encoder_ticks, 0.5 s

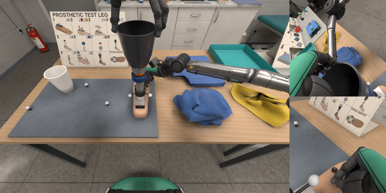R joints 87 38 -93 93 -94 34 -148, 542 18 860, -22 42 -88, 87 49 2, 0, tips 9 51 121, 18 48 125, 6 44 73, -10 41 66, -22 39 59. L joints 107 31 -66 87 120 -89 -35, 450 19 1152, 0 1 -100, 17 99 1, 92, tips 16 9 124, 21 -99 125, 3 -99 125, -12 -93 122, -28 -95 107. Torso joints 221. Base. Head 0 42. Camera 146 0 1265, 64 0 -77, 0 -100 0
3035,2478,988,3101,984,2435,363,0,9,51,121,18,48,125,6,44,73,-10,41,66,-22,39,59,3269,2402,1296,3039,3408,1032,1653,92,16,9,124,21,-99,125,3,-99,125,-12,-93,122,-28,-95,107,221,0,0,2048,2048,2525

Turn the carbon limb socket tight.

3025,2473,981,3088,986,2434,354,0,15,43,124,17,50,126,6,44,74,-10,41,66,-21,39,59,3306,2480,1253,3174,3295,1155,1966,96,15,15,122,21,-107,123,3,-108,124,-12,-103,122,-28,-101,104,221,0,0,2048,2048,2525
